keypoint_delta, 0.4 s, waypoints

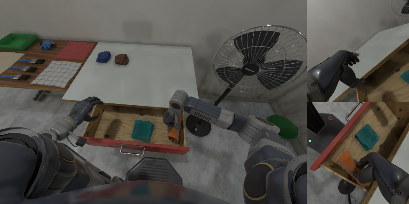R 133 639 254, 57 82 -5, -82 57 7, 5, tips 17 39 123, 20 59 126, 4 58 125, -13 52 121, -28 54 110. L -279 506 279, 17 85 50, -28 52 -81, 59, tips 14 -10 124, 21 -84 126, 4 -84 125, -12 -84 122, -27 -87 109. Base. Head 5 57. Camera 1433, 0 84 54, 100 0 0

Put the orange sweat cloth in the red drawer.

R499508500499501501507496500t501522490i500484494m501492496r500500500l500501500 L500500500499502496501497503t500500500i500500500m500500500r500500500l500500500
